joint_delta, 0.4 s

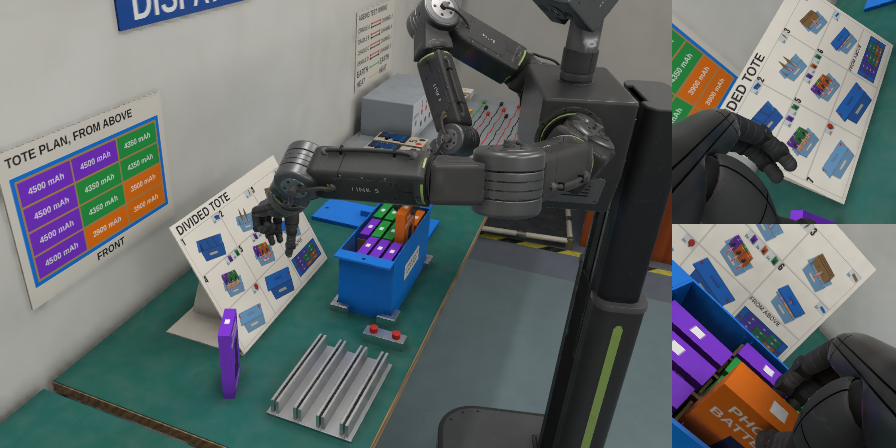R joints 122 -1 -126 132 68 -73 148, 364 1 211, 1 -1 -100, 97 -22 1, 16, tips 13 24 104, 20 53 105, 5 52 106, -9 34 49, -17 32 45. L joints 116 64 -122 80 128 -56 -46, 563 361 302, 0 0 -100, -65 76 0, 36, tips 12 -15 104, 20 -64 105, 5 -63 105, -8 -34 55, -18 -33 50. Torso joints 789. Base. Camera 333 1273 839, 13 -87 -47, -99 -16 2

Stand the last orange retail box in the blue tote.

R403498477481421451523485t502519494i499491497m500490496r500500500l500501500 L501501500501500499500501t500501500i500500500m500500500r500500499l500500500 B500500500
